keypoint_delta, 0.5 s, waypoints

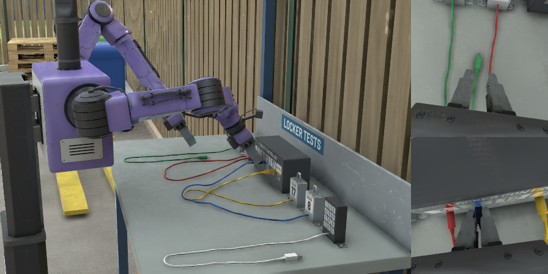R 170 568 1788, 53 84 13, 24 0 -97, 11. L -50 553 1955, 54 84 6, 12 0 -99, 26. Base. Camera 1506, 0 27 96, 100 0 0

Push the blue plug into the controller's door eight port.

R499500499504498491499499513 L533547505500501504498501504 B500500500
